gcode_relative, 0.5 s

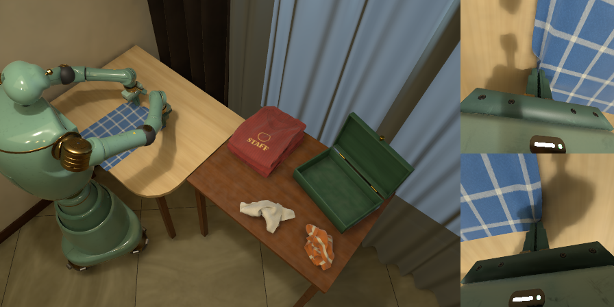R 556 -84 28, 4 4 -100, 100 0 4, 2. L 555 125 27, 3 -3 -100, -100 0 -3, 2. Base. Camera -134 -1121 1615, 41 34 -84, 65 -76 2

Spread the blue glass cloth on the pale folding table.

T1 G91 G1 X14.3 Y0.1 Z-8.4 A-1.3 B-4.9 C0.0 S18.4
T2 G91 G1 X14.2 Y0.0 Z-7.3 A1.4 B-5.1 C-0.2 S17.6
